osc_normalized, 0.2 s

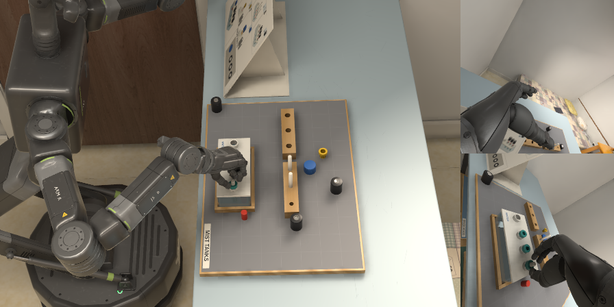R 485 -269 116, 20 -10 -97, 72 69 8, 17, tips 15 32 124, 24 63 125, 6 63 125, -10 41 62, -21 39 57. L 573 214 415, 20 -95 -24, -97 -22 5, 96, tips 15 12 123, 21 -106 124, 4 -106 125, -13 -107 122, -28 -104 102. Base. Camera 558 -1422 1637, -4 63 -77, 100 -2 -7

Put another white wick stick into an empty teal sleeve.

[0.000, 0.000, 0.000, 0.000, 0.000, 0.000, 0.64, -0.001, -0.006, 0.000, 0.000, 0.000, 0.000, 0.000, 0.000, 0.000, 0.001, 0.002, 0.014, 0.001, -0.003, 0.013, 0.000, 0.000, 0.000, 0.000, 0.000, 0.000, -1.00, 0.000, 0.000, 0.000, 0.000, 0.000, 0.000, 0.000, 0.000, 0.000, 0.000, 0.000, 0.000, 0.000, 0.000, 0.000, 0.000, 0.000, 0.000]
